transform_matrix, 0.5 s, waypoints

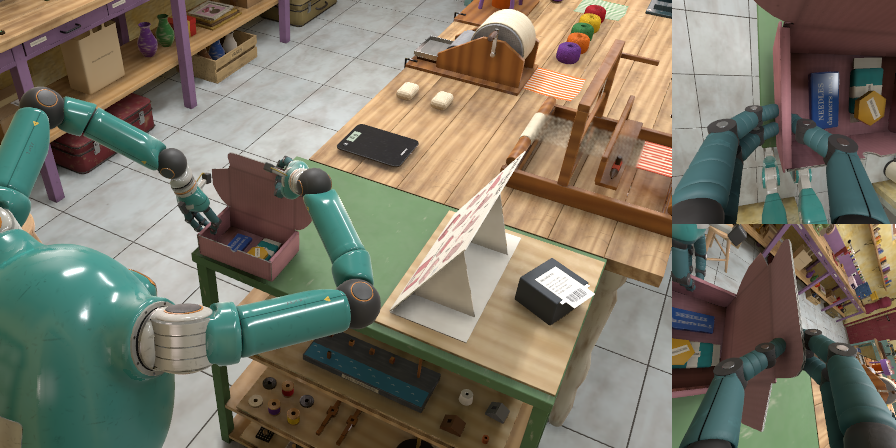R 627 -50 1073, 51 72 -48, 69 0 72, 0, tips 0 -6 144, 12 13 149, -12 5 146. L 535 114 903, 25 -17 -95, -3 -98 17, 4, tips 0 10 145, 12 -12 146, -12 -11 146. Base. Camera -512 -835 2057, 68 37 -63, 50 -87 2
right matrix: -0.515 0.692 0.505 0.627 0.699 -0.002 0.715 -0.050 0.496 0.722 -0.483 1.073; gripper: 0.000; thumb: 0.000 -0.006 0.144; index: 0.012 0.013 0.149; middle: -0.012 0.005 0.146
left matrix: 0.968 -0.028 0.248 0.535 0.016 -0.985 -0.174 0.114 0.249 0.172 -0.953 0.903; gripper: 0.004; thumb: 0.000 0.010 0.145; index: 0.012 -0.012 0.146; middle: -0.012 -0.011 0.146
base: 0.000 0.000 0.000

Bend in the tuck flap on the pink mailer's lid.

right matrix: -0.662 0.381 0.646 0.628 0.698 -0.002 0.716 -0.052 0.274 0.925 -0.265 1.063; thumb: 0.000 0.011 0.135; index: 0.012 -0.014 0.136; middle: -0.012 -0.005 0.141
left matrix: 0.968 -0.028 0.248 0.535 0.016 -0.985 -0.175 0.115 0.249 0.173 -0.953 0.903; gripper: 0.000; thumb: 0.000 -0.009 0.134; index: 0.012 0.001 0.141; middle: -0.012 0.006 0.139
